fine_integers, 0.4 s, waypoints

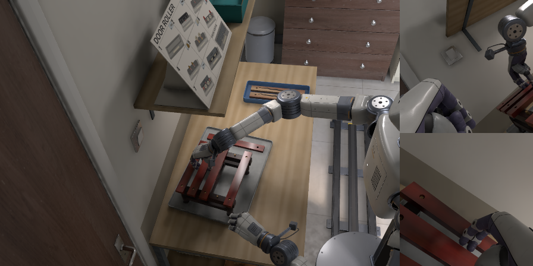R 743 -178 134, 0 1 -100, 95 -32 -1, 36, tips 15 20 124, 24 72 125, 6 71 125, -10 42 56, -22 42 51. L 608 122 222, 58 -47 -67, -52 42 -74, 0, tips 21 -44 81, 18 -48 124, 6 -44 74, -10 -40 66, -22 -38 59. Base. Camera 561 825 1504, 11 -65 -75, -99 -5 -10
74256,-17823,13427,-25451,-18267,-29,3615,1516,2042,12419,2402,7217,12528,611,7098,12536,-999,4225,5606,-2182,4171,5113,60758,12222,22197,-11179,23383,-10387,0,2120,-4393,8051,1761,-4768,12442,616,-4367,7422,-999,-4016,6608,-2183,-3839,5942,0,0,0

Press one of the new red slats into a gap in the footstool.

74682,-18015,15089,-25957,-18615,-691,3714,1526,1979,12417,2401,7301,12531,614,7367,12542,-999,3925,5906,-2182,4171,5413,60764,12210,22188,-11165,23405,-10420,0,2115,-4461,8045,1762,-4775,12444,573,-4335,7408,-998,-4018,6599,-2227,-3812,6021,7,64,-1
